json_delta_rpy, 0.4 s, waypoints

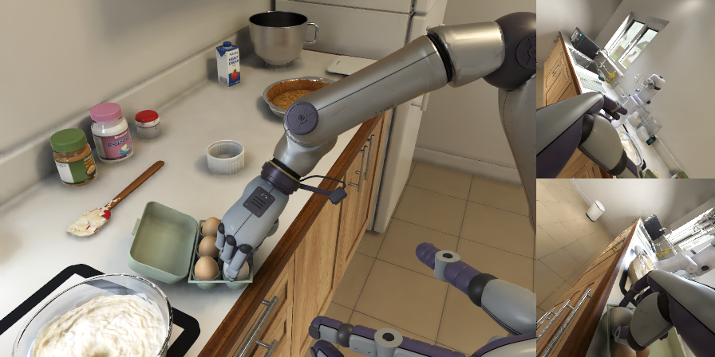R 521 -72 965, 33 1 -94, 16 98 7, 9, tips 17 28 137, 25 75 138, 5 32 78, -11 28 71. L 276 130 1227, 89 -41 -21, -41 -91 1, 106, tips 17 12 136, 28 -115 137, 5 -116 138, -18 -116 134. Camera 267 365 1492, 34 -74 -58, -91 -41 -1

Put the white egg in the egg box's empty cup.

{"right": {"position": {"x": -0.1, "y": 0.1, "z": 0.3}, "grip": 0.13, "thumb": {"thumb_x": -0.3, "thumb_y": -3.6, "thumb_z": 0.1}, "index": {"index_x": 0.1, "index_y": 3.7, "index_z": 0.2}, "middle": {"middle_x": 0.0, "middle_y": 0.1, "middle_z": -0.1}, "ring": {"ring_x": 0.1, "ring_y": -0.1, "ring_z": 0.2}}, "left": {"position": {"x": 0.0, "y": 0.1, "z": 0.0}}}
